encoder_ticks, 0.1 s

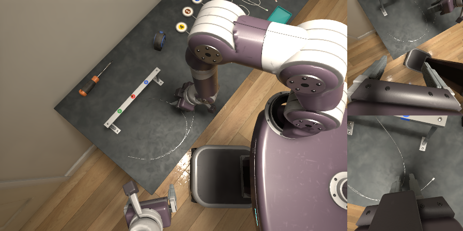R joints 22 34 53 105 -1 -37 -6, 352 -305 894, 38 -14 -92, -27 -96 4, 24. L joints -13 16 33 96 36 36 86, 418 26 1083, -2 -35 -94, -97 -21 10, 94. Torso joints 845. Camera 372 -48 1719, -1 -23 -97, -100 -2 1
2299,2440,2654,3246,2036,1629,1984,24,1899,2236,2426,3140,2459,2460,3031,94,845

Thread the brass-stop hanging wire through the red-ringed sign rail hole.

2288,2352,2642,3328,2042,1653,1983,64,1899,2235,2426,3141,2459,2459,3031,94,845
